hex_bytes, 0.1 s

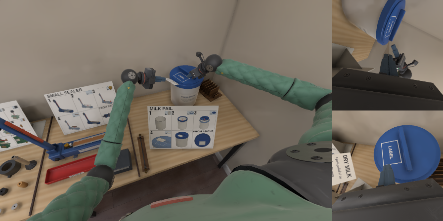R 150 555 750, -45 75 49, 74 0 67, 0. L -18 530 682, 85 36 39, 23 -91 35, 0. Base. Head -20 50. Camera 878, 0 77 63, 100 0 0

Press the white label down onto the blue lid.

8098628077CE7FD820FFF8B68468EE80878B83AFFF800800800800800
